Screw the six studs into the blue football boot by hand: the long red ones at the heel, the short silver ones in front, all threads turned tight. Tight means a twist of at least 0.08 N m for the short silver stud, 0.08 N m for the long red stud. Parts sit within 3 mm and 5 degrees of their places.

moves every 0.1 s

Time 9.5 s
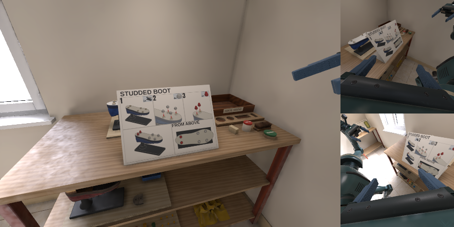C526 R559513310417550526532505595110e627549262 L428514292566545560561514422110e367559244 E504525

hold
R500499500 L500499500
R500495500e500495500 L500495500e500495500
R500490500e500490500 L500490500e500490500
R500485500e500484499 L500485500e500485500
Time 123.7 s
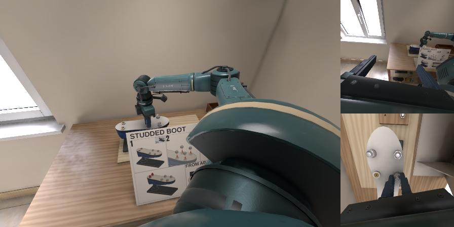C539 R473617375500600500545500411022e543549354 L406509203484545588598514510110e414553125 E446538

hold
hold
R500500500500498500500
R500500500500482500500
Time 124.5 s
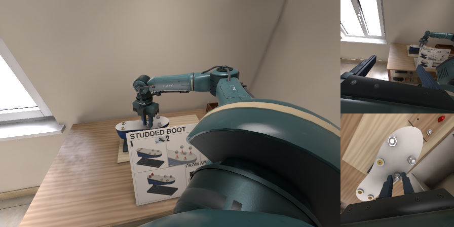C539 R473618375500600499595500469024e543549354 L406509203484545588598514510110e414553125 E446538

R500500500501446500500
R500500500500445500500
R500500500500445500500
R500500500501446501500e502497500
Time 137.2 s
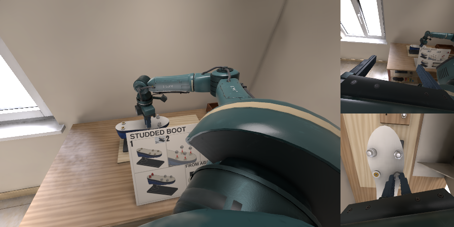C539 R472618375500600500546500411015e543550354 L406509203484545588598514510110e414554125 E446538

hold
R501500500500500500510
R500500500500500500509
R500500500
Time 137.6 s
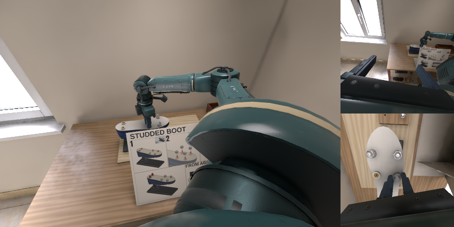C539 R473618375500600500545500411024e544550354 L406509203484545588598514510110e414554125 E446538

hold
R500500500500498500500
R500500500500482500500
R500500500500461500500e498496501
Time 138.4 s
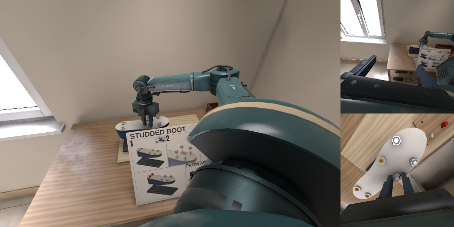C539 R473618375500600500595500469024e543549354 L406509203484545588598514510110e414553125 E446538

R500500500500445500500
R500500500501446500500
R500500500501446500500
R500500500500446500500e501496500
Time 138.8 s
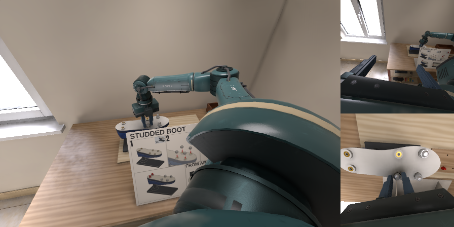C539 R473618375501600500583499556024e543549354 L406509203484545588598514510110e414553125 E446538

R500500500500446500500
R500500500500446501500
R500500500500446501500
R500500500501446500500
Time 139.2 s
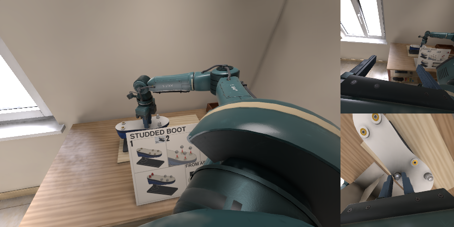C539 R473618375500600500517500599024e543548354 L406509203484545588598514510110e414553125 E446538

R500500500501446500500
R500500500500447500500
R500500500500446500500
R500500500500446500500e500497500
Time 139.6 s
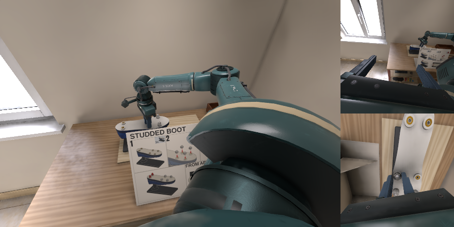C539 R473618375500600500441500581024e543548354 L406509203484545588598514510110e414553125 E446538

R500500500500446500500
R500500500501446500500
R500500500501446500500
R500500500500446500500
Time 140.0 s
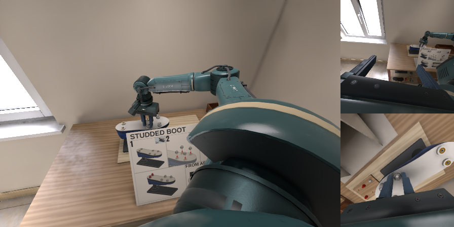C539 R473618375500600501401500513024e543548354 L406509203484545588598514510110e414554125 E446538

R500500500500446500500
R500500500500446500500e501498500
R500500500500446500500
R500500500500447500500
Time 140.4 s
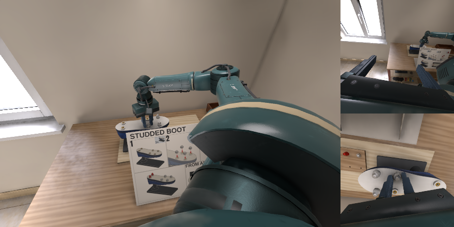C539 R473618375500600500422500438024e543548354 L406509203484545588598514510110e414553125 E446538

R500500500500463500500
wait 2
R500500500500500500500
hold
R500500500500500500484
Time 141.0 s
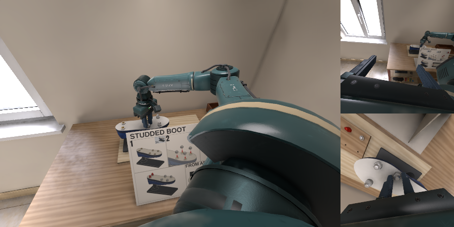C539 R473618375500600500446500416024e543548354 L406509203484545588598514510110e414553125 E446538

hold
hold
hold
R500500500500502500500
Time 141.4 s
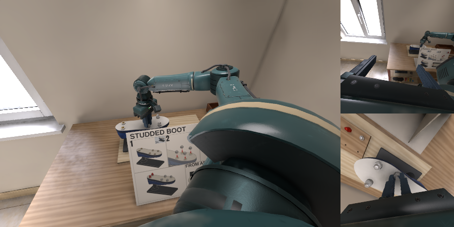C539 R473618375500600500446500416015e543548354 L406509203484545588598514510110e414553125 E446538

R500500500500518500500
R500500500500538500500
R500500500500549500500e501497500
R500500500500552500500
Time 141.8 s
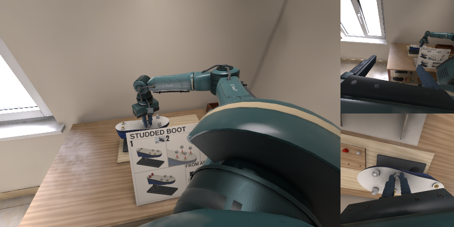C539 R473618375500600500414500449015e543548354 L406509203484545588598514510110e414553125 E446538

R500500500500553500500
R500500500499552500500
R500500500499553500500
R500500500500552500500
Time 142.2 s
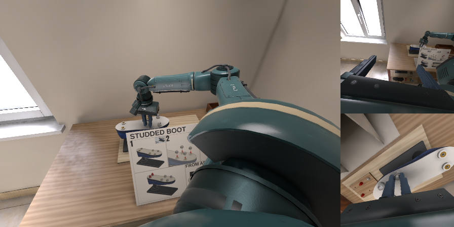C539 R473618375500600500403500524015e543548354 L406509203484545588598514510110e414553125 E446538

R500500500500552500500
R500500500499552500500
R500500500499553500500e500499500
R500500500499553500500
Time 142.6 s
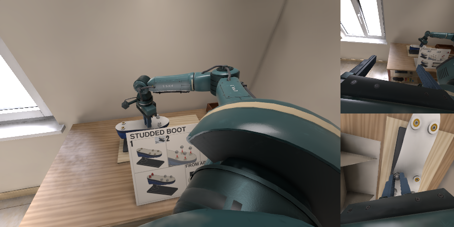C539 R473618375500600500448500586015e543548354 L406509203484545588598514510110e414553125 E446538

R500500500500552500500
R500500500500552499500
R500500500499553500500
R500500500499553500500e501497500
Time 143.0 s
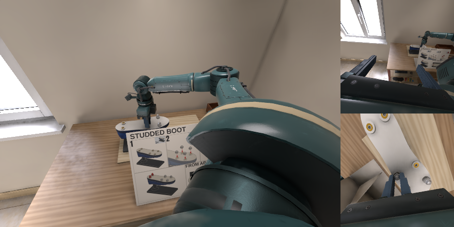C539 R473618375500600500523500597015e543549354 L406509203484545588598514510110e414554125 E446538

R500500500499552500500
R500500500499553500500
R500500500499553500500
R500500500499552500500
